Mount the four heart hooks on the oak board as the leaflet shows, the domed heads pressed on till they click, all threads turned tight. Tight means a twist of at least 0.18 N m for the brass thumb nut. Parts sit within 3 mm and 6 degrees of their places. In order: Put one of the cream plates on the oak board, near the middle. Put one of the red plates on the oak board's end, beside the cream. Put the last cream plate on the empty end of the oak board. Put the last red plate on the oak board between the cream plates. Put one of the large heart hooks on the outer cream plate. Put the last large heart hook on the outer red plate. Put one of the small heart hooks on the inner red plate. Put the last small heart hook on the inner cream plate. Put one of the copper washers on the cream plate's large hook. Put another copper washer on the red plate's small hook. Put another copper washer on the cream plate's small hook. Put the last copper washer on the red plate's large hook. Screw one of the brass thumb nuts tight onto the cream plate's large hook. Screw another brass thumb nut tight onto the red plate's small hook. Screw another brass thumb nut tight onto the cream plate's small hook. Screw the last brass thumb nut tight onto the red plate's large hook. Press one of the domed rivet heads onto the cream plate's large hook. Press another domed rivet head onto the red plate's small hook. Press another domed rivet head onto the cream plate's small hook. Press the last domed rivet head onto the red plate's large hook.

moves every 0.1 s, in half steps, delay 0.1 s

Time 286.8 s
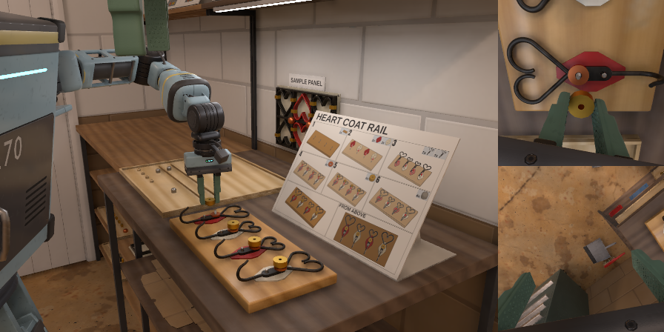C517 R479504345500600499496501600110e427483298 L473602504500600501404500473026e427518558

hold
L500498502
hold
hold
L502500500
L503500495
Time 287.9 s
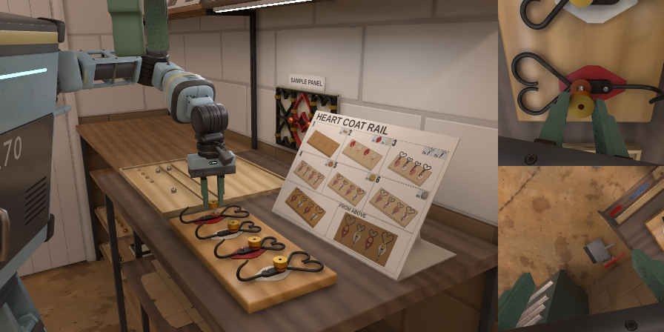C517 R479504345500600499496501600110e427483298 L475603501500600501404500473026e430519557

L505504493
L505504495
hold
L500504500
L498506500
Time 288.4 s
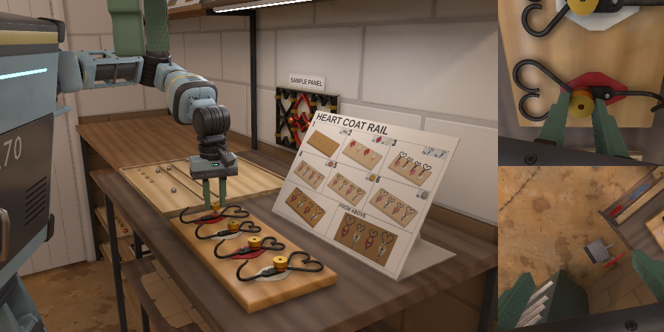C517 R479504345500600499496501600110e427483298 L476603500500600501404500473026e431519555

L498506500
L500506500
L500506500
L500504500
L500504500
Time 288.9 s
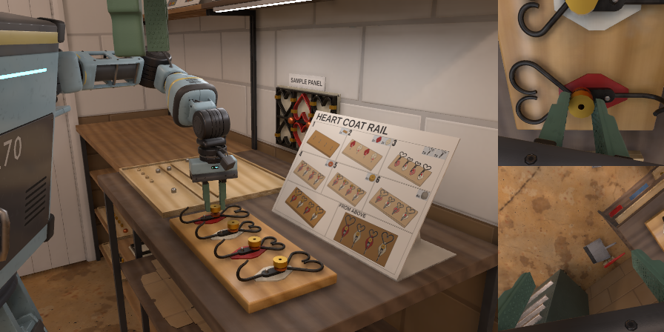C517 R479504345500600499496501600110e427483298 L476605500500600500404500473026e432520555

hold
L500504502
hold
hold
L500500500
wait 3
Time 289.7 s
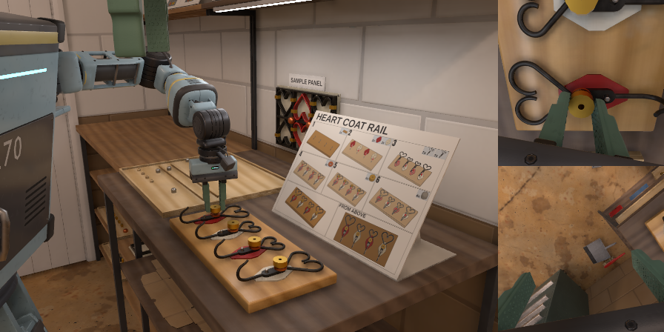C517 R479504345500600499496501600110e427483298 L476605500500600500404500473026e432520555

L500502500500516500500
L500502500500536500500
L500504500500568500500
L502504500500596502500e504494497
L502502500500608502500
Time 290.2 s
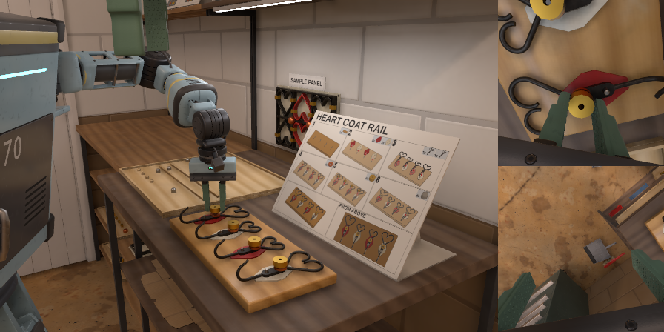C517 R479504345500600499496501600110e427483298 L476605500500600500401500510026e431520555

L502502500500610500500
L500502500500610502500e504494497
L500502500500610502500
L500502498500610502500e506492497
L500502498500610502500
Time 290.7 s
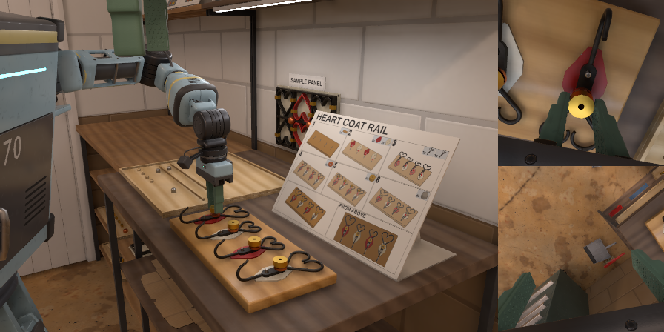C517 R479504345500600499496501600110e427483298 L477605500500600500459500591026e432519555

L500502500500610500500e504494497
L500502500500610500500
L498502500502610502500
L498502500502610500500e505494495
L498502500502610500500
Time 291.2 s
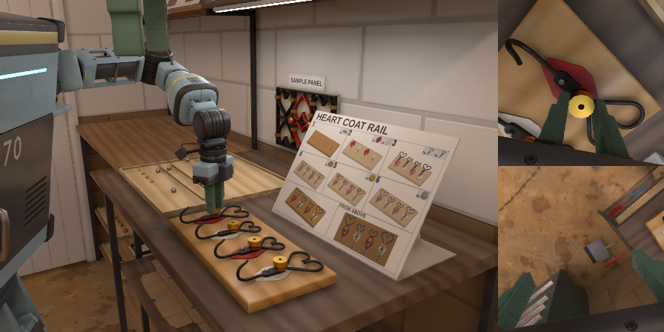C517 R479504345500600499496501600110e427483298 L477606500500600500558500581026e433518554

L498502500502610500500
L498502500502610500500e504494497
L498502500502610500500
L498502502502610500500
L498502502500610500500e503492495
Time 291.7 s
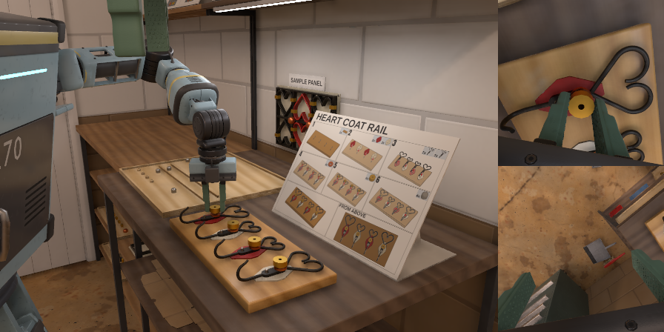C517 R479504345500600499496501600110e427483298 L476606500500600500600500490026e433516554

L498502502502610500500
L498502502502610500500
L500502502500610502500e497514505
L500502502500610502500
L500502502502610500500
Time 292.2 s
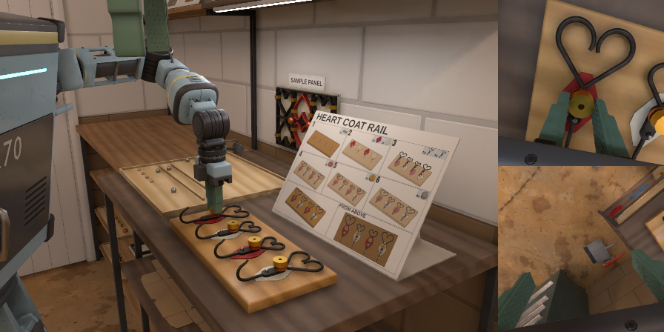C517 R479504345500600499496501600110e427483298 L476606500500600500542500409026e433516554

L500502502502610500500
L500502502500610500500e502492498
L500502502500606500500
L500502502502580502500
L500502502502548500500
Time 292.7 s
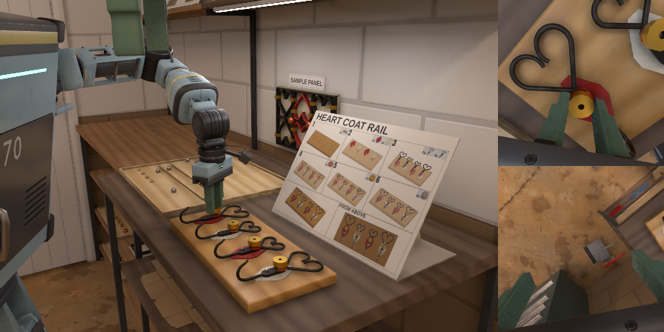C517 R479504345500600500496500600110e427483298 L476606500500600500446500416026e433515554

L500500502500524500500
hold
hold
hold
L502500500500484500510
L502498500500462500500
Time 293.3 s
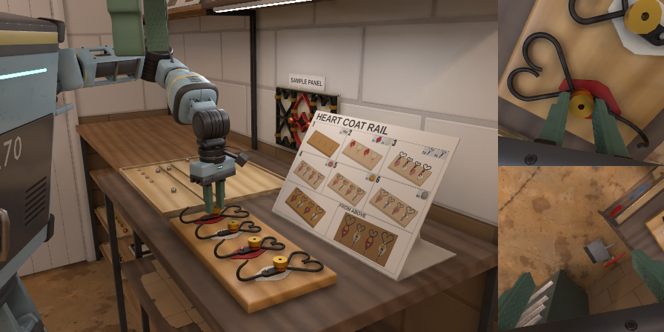C517 R479504345500600500496500600110e427483298 L476606500500600500433500426026e433515554

L502498500500432500500e502498498
R500500500 L500500500500406500500
L500500498500394500500
L500500500500390500500e500504500
L500500500500390500500
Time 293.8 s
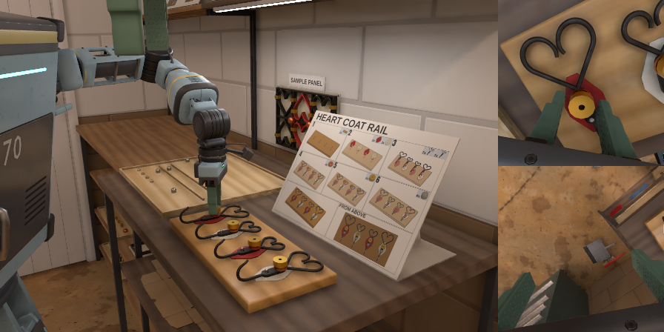C517 R479504345500600499496501600110e427483298 L476605500500600500496500400036e433516554

L500500500500390500500
L500500500500390500500e500504500
L500500500502390500500
L500500500500390500500
L500500500500390500500e498504502
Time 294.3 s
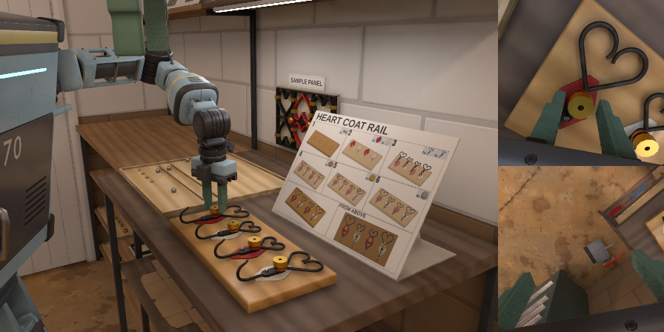C517 R479504345500600499496501600110e427483298 L476605500500600500578500438036e433517554

L500500500500390500500
L500500498500390500500
L500500500500390498500e498502500
L500500500500392498500
L500500500500390500500
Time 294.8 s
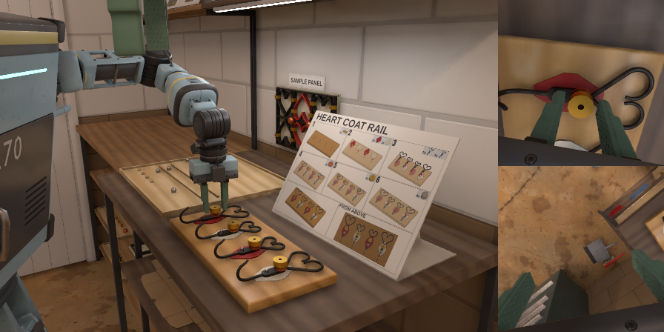C517 R479504345500600499496501600110e427483298 L476605500500600500593500537036e432519555

L500502500500390500500e500506500
L500500500500390500500
L500500500500390500500
L500502500500390500500e500504500
L500500500500390500500
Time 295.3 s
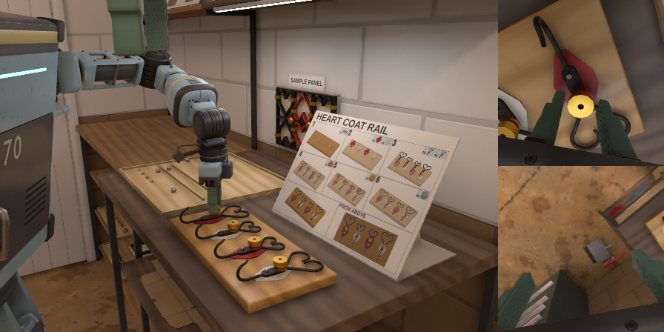C517 R479504345500600499496501600110e427483298 L476605500500600500504500600036e432521555

L500498500500390498500
L498500500500392498500e498504502
L500500500500392500500
L500500500500390500500
L500500500500390498500e496504501
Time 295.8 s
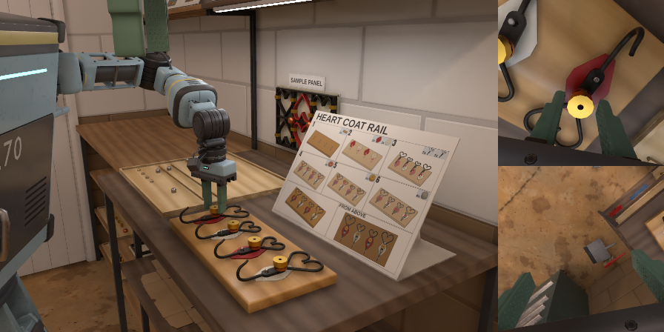C517 R479504345500600499496501600110e427484298 L476605500500600500416500555036e431522555

L500502500500396498500
L500500500500420500500
L500502500500452500483
L500500500500492500500
L500500500500528500500e502494500
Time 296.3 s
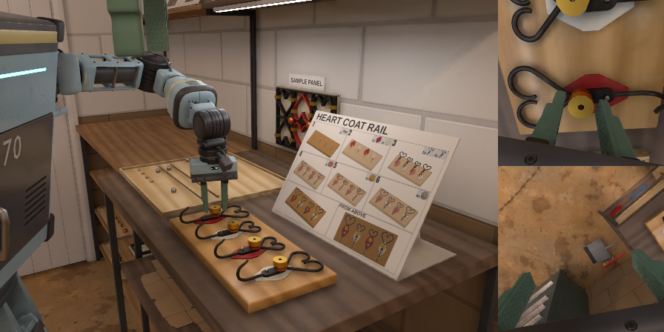C517 R479504345500600499496501600110e427483298 L476605500500600500403500477028e431524556

L500500500500566500500
L500500500500596500500
L500500500500608500500e502492500
L500500500500610502490
L500500500500610502500
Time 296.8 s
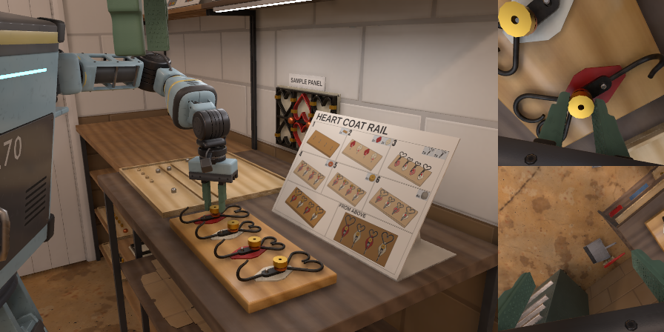C517 R479504345500600499496501600110e427483298 L476605500500600500409500541027e431522556

L500500500500612502500e502492498
L500500500500610500500
L500500500500610500500
L500500500500610502500e506492497
L500500500500610502500
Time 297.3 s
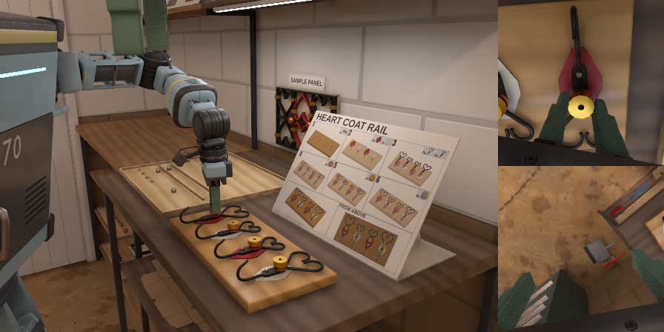C517 R479504345500600499496500600110e427483298 L476606500500600500490500599026e431521555

L500500500500610500500
L500500500500610500500e502492500
L500498502500610500500
L500498502500610500500
L500498502502610500500e504492497
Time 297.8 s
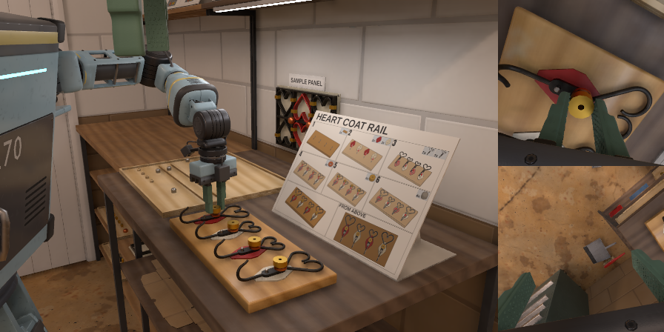C517 R479504345500600499496501600110e427483298 L476606500500600500581500558026e432519555

L500498502502610500500
L500498500500610500500
L500498502500610500500e502490498
L500498502500610500500
L500498502502610500500
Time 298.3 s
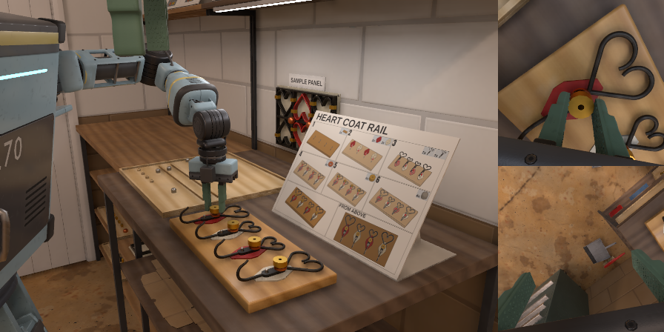C517 R479504345500600499496501600110e427483298 L476606500500600500591500459026e433518555

L500498502502610500500e504492497
L500498502500610500500
L500498502500610502500
L500498502502610502500e503492495
L500498502502610500500
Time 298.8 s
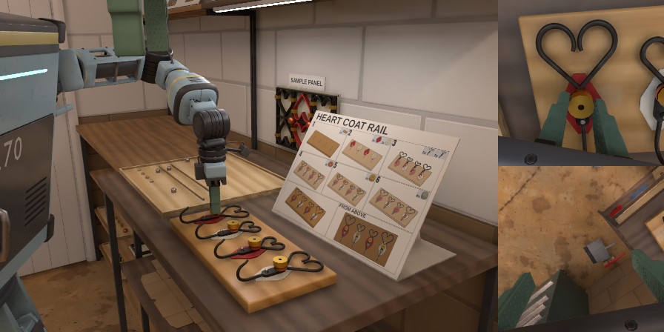C517 R479504345500600499496501600110e427483298 L476606500500600500510500401026e433517554

L500498502500604500500
L500498502500578500500e502494500
L500498500500550500500
L500498500500524500500
hold
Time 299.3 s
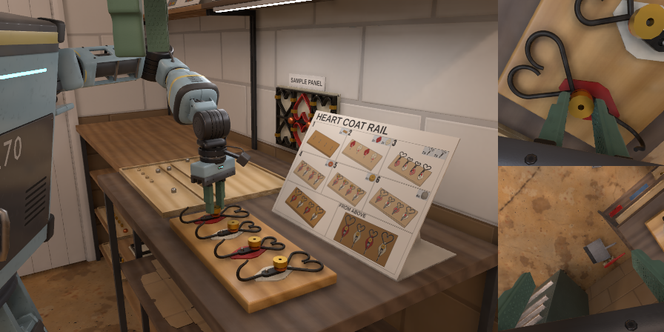C517 R479504345500600499496501600110e427483298 L476606500500600500435500424026e434515554

hold
hold
L500498502500484500510
L500498502500464500500
L500498500500432500500
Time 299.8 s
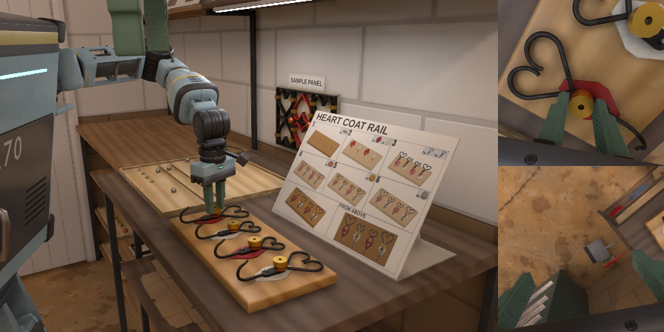C517 R479504345500600499496501600110e427483298 L476605500500600500439500421034e434515554

L500500498500404500500e500502500
L500500500500392500500
L500500500500392500500
L498500500500390500500e500502500
L500500500500390500500
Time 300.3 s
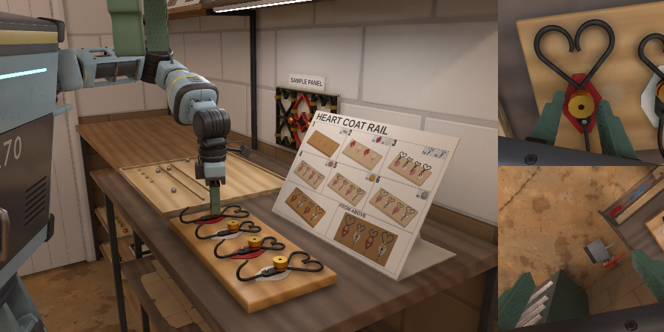C517 R479504345500600500496500600110e427483298 L476605500500600500516500401036e433517554

L500500500500390500500
L500500500500390500500e500504500
L500500500500390500500
L500500500500390500500
L500500500502390500500e500504500
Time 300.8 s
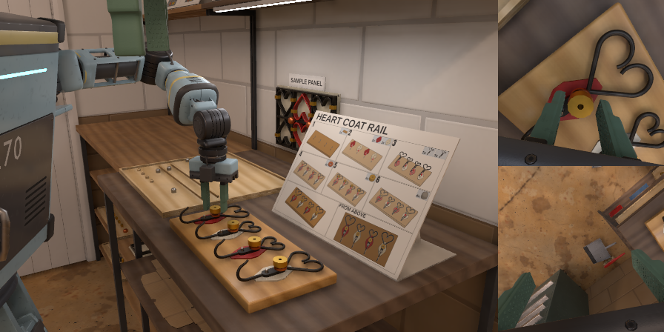C517 R479504345500600499496501600110e427483298 L476605500500600500597500474036e433517554

L500500500502390500500
L500500500500392498500
L500500500500392498500e496504503
L500498500500390500500
L500500500500390500500
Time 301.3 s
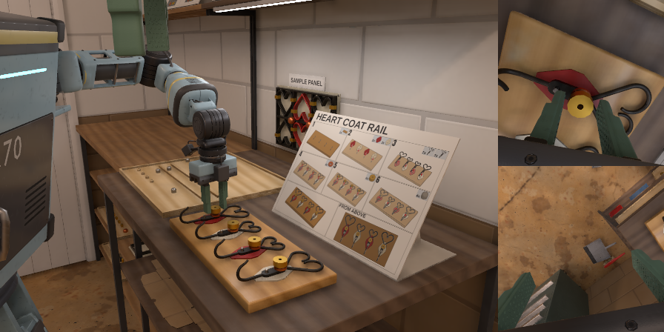C517 R479504345500600499496501600110e427483298 L476605500500600500571499570036e432519555

L500502500500390500500e498504502
L500500500500390498500
L500500500500390498500e498502502
L500500500500390500500
L500500498500390500500
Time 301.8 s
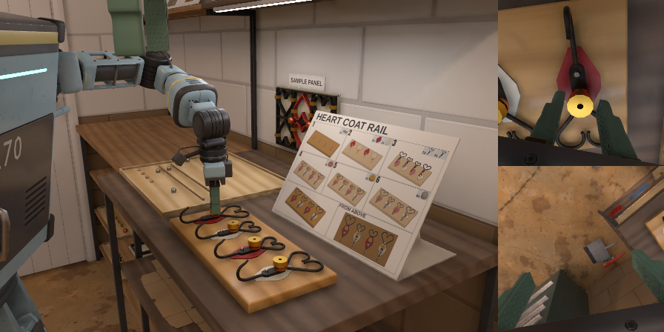C517 R479504345500600499496501600110e427483298 L476605500500600501474499597036e432520555

L500500500500390498500e496504501
L500500500500390498500
L500498500500390498500
L498502500500392500500e498504502
L500500500500396500500
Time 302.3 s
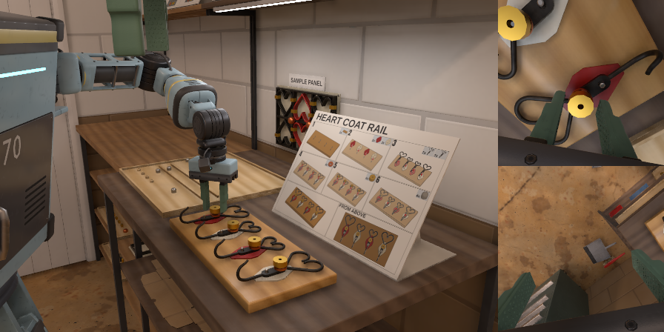C517 R479504345500600499496501600110e427483298 L476605500500600501404500526036e431522555

L502500500500420498500
L500500500500454498482
L500500500500492500500
L500500500500528500500
L500500500500566500500e502492500
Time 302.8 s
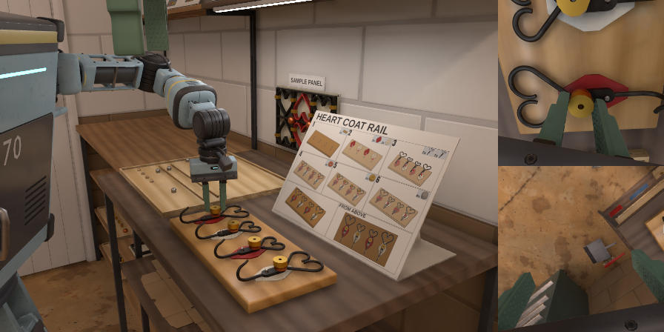C517 R479504345500600499496501600110e427483298 L476605500500600500402500479027e431523556

L500500500500596502500
L500500500500608502500
L500500500500610502500e502492500
L500500500500610502500
L500500500500610502500e504490497
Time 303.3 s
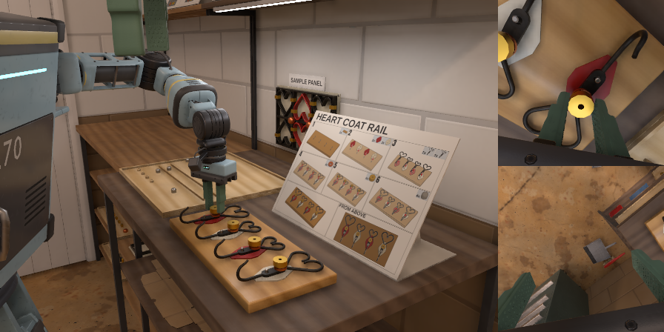C517 R479504345500600499496501600110e427483298 L476605500500600500427500568027e431522556

L500500500500610502500
L500500500500610502500
L500500500500610500500e504492497
L500500500500610500500
L500500500500610500500
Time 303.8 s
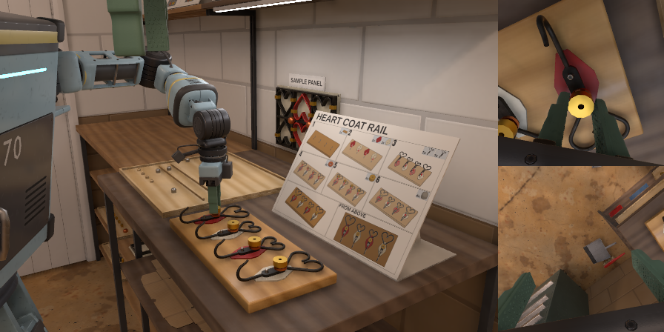C517 R479504345500600499496501600110e427483298 L476605500500600500522500598027e432520555

L500500500500610500500e504494497
L500500500502610500500
L500500500502610500500
L500500500500610500500e504492497
L500500500500610500500
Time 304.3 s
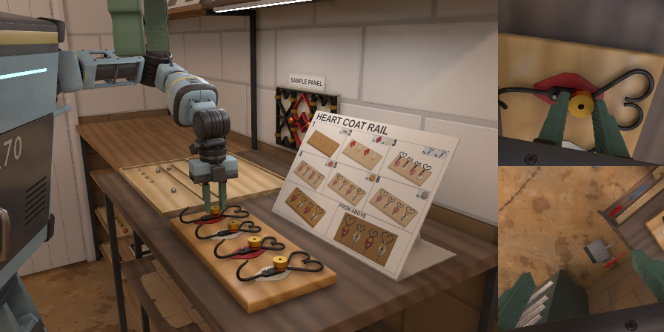C517 R479504345500600499496501600110e427483298 L476605500500600500595500530027e432519555

L500498500500610500500
L500498500500610502500
L500498500502610502500e504490497
L500498500500610500500
L500498500500610500500
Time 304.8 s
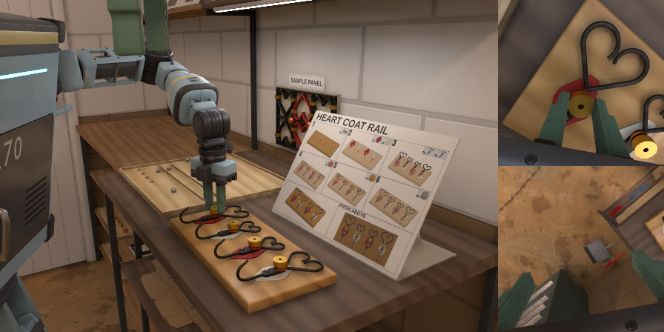C517 R479504345500600499496501600110e427483298 L476605500500600500580500440027e433517554

L500498500500610500500e504492497
L500498500500610500500
L500498500500610500500
L500498502502610502500e503492495
L500498502502604502500
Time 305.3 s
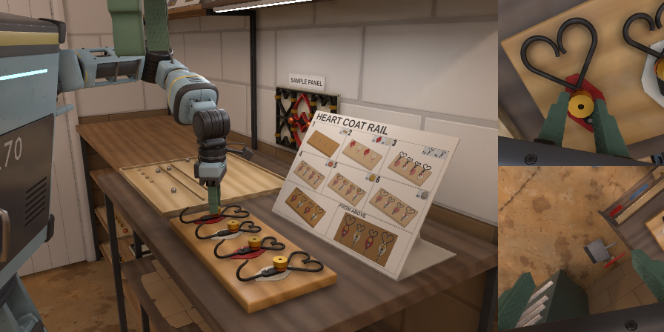C517 R479504345500600499496501600110e427483298 L476606500500600500478500402027e433516554

L500498502500578500500
L500498500500550500500
L500498500500524500500
hold
hold
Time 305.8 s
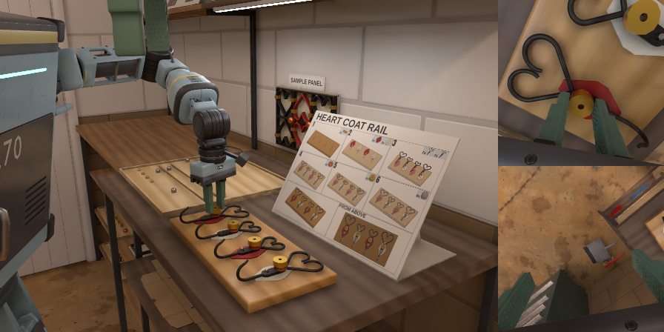C517 R479504345500600499496501600110e427483298 L476606500500600500432500427027e433515554

L500498502500484500510
L500498502500464500509e502494500
L500498500500434500500
L500500498500406500500
L500500500500392500500
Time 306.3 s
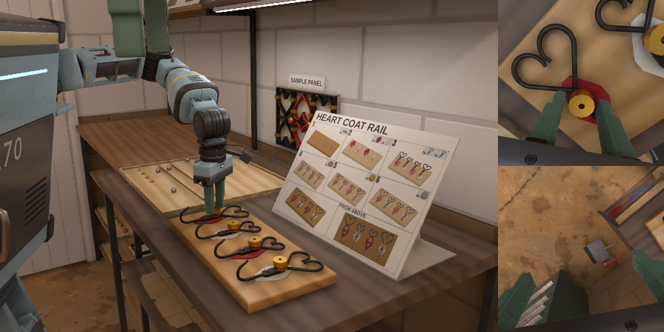C517 R479504345500600499496501600110e427484298 L476605500500600500464500407036e434515554

L498502500500390500500e498502500
L500500500500390498500
L502498500500390498500
L498502500500390500500e500504500
L500500500500390500500
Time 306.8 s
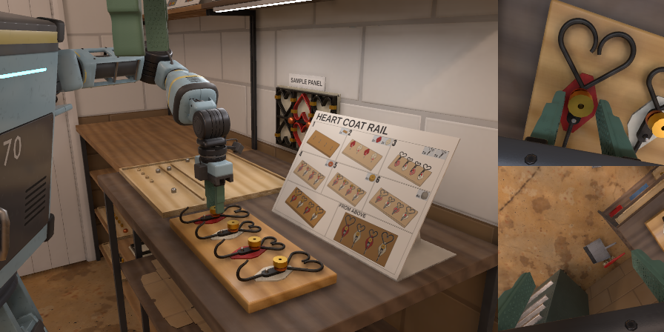C517 R479504345500600499496500600110e427483298 L476605500500600500563500422036e433517554

L500500500500390500500
L498502500500390500500e500504500
L500500500500390500500
L500500500500390500500
L500500500500390500500e498504502
